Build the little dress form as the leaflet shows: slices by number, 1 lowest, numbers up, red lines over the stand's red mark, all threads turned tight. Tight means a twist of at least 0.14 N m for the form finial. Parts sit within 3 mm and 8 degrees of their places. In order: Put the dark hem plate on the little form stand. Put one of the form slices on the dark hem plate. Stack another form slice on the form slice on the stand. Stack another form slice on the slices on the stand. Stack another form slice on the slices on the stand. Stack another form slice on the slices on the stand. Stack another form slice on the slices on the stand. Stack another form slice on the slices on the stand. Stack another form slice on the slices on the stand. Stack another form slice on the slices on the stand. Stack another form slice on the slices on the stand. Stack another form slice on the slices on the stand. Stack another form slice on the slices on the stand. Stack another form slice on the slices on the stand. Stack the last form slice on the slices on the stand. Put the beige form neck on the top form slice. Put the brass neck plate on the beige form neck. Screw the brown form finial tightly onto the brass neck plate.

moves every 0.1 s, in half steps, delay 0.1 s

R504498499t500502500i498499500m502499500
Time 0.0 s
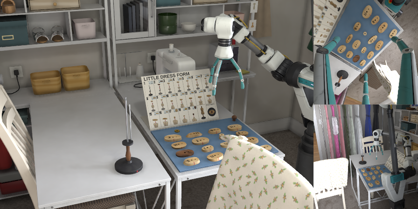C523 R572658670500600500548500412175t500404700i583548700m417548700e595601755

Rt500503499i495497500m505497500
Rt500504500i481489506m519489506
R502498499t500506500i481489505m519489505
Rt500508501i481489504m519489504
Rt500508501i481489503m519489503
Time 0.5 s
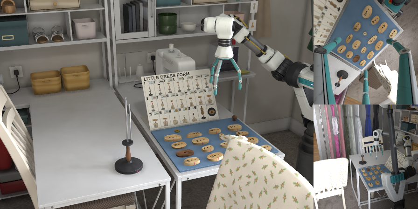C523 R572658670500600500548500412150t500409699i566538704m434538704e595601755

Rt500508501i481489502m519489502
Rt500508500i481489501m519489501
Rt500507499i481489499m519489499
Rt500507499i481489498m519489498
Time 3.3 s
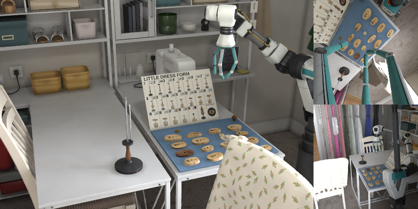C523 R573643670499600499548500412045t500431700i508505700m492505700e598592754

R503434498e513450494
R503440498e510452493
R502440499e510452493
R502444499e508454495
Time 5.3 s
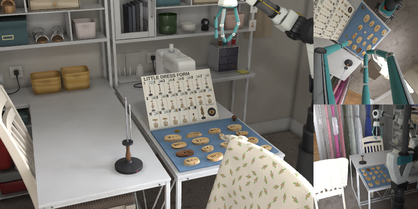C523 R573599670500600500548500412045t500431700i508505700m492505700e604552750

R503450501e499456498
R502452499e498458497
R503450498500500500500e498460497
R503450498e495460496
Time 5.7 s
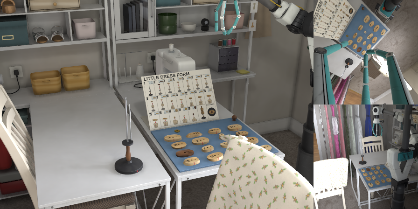C523 R572591670500600500548500412045t500431700i508505700m492505700e605545750

R503448498e496458498
R503448498e496456498
R504446499e496456498
R504448499e494458499
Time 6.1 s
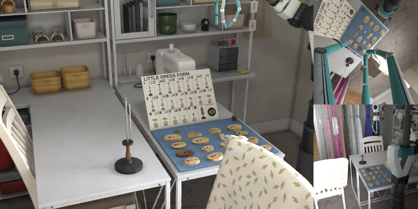C523 R572583670500600500548500412045t500431700i508505700m492505700e604538749

R504448499e494460499
R504452499e493462500
R504456499e491464501
R504466499e491470501
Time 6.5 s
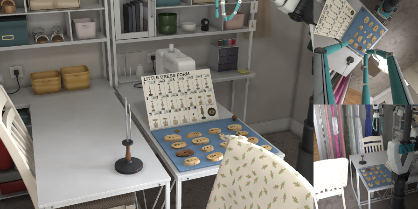C523 R572575670500600500548500412045t500431700i508505700m492505700e604531749

R502476499e491482501
hold
hold
hold
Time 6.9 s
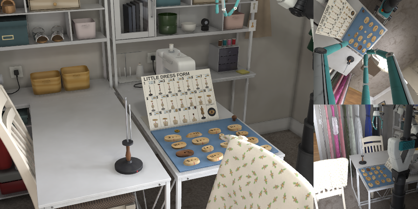C523 R572571670500600500548500412045t500431700i508505700m492505700e603527749

hold
B500502500
R506496498 B501507500
B503516500
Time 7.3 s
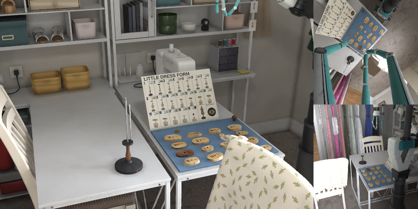C523 R572571670500600500548500412045t500431700i508505700m492505700e603527749

B505525499
B506534499
B507542499
B508549499
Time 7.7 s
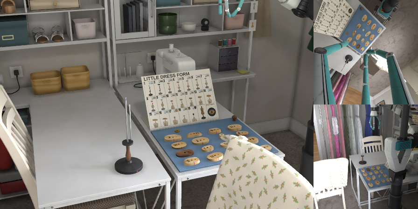C523 R575571660500600499548499412045t500431700i508505700m492505700e606526739

B510554499
B511559499
B512564498
B512567498
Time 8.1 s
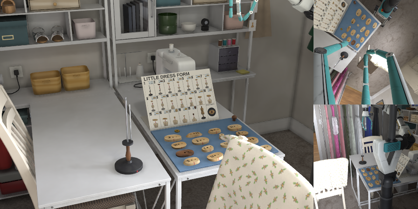C523 R584571637500600500548500412045t500431700i508505700m492505700e614526717

B512570498
B512572499
B513573499
B513572499
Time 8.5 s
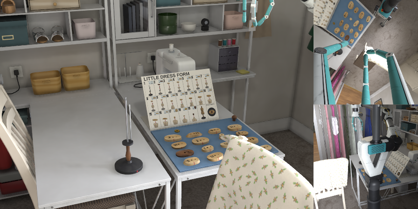C523 R593571609500600500547500412045t500431700i508505700m492505700e623526691

B513570498
B512566498
B511562499
B510558499
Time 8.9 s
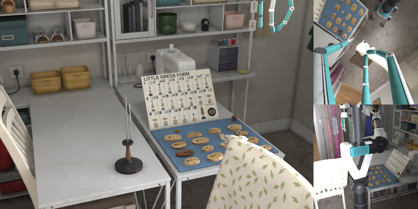C523 R602571581500600500547500412045t500431700i508505700m492505700e632526664

B509553499
B508546499
B507539499
B506531499
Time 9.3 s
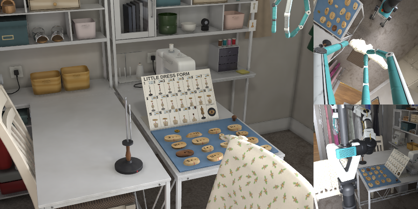C523 R608571561500600500546500411045t500431700i508505700m492505700e639527643

B504522500
B502513500
B502505500
B506500499
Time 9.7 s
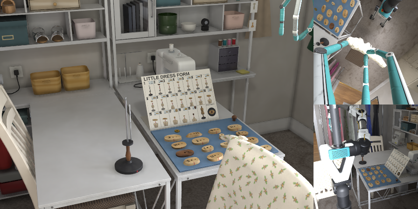C523 R611571553499600500546500411045t500431700i508505700m492505700e642527634

B515497497
B525495494
B535494492
R499500496502500499500 B544492491
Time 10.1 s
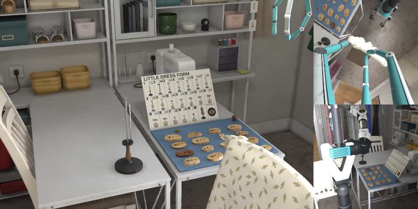C523 R603571554499600499545500411045t500431700i508505700m492505700e637527633

B552490489
B559489488
R502498499 B564488487
B568487486
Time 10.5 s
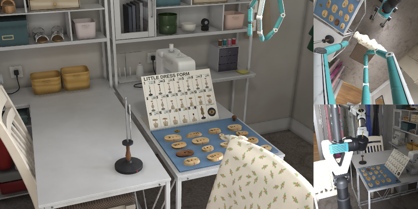C523 R580571552500600500543500409045t500431700i508505700m492505700e618527629

B569486485
B569486485
B568486486
B566487487
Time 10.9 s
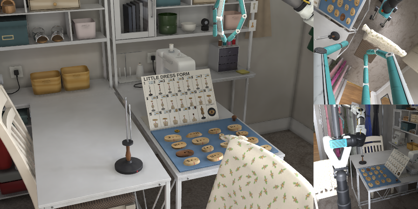C523 R553571551500600500539500408045t500431700i508505700m492505700e592527627

B561489487
B555490488
B547491490
B539493492
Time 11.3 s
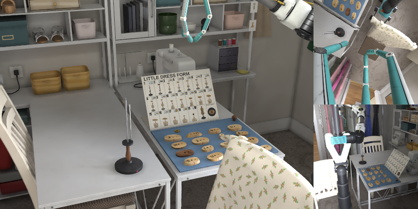C523 R523571552500600500535500406045t500431700i508505700m492505700e568526626

B530495494
B520496496
B509498498
hold
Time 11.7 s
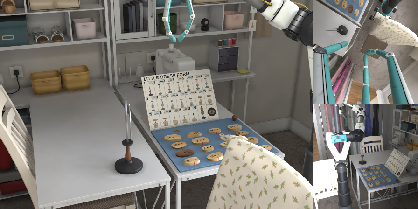C523 R511571552500600500534500406045t500431700i508505700m492505700e555526625

hold
hold
hold
hold
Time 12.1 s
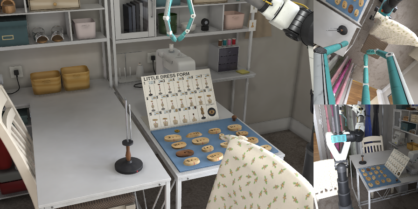C523 R513571552500600500534500406045t500431700i508505700m492505700e555526625

hold
hold
hold
hold
R506498517
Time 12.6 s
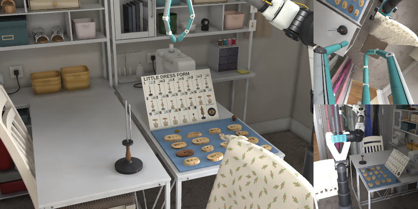C523 R512571552500600500534500406045t500431700i508505700m492505700e555526625

R512498540
R521496580
R528500613
R534514640
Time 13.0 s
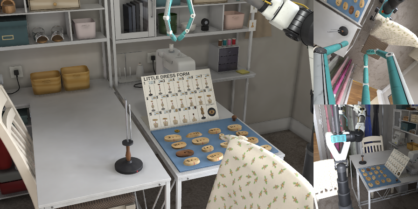C523 R513571557500600500534500406045t500431700i508505700m492505700e555527631

R535536654
R535566649
R532594634
R528624608
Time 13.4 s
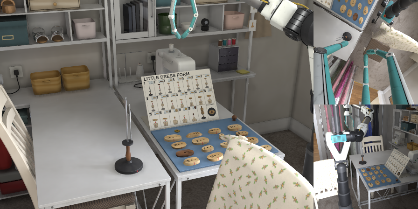C523 R518576581499600500534500406045t500431700i508505700m492505700e559532655

R524644585e527578604
R519658566e525576586
R517662556
R516666550
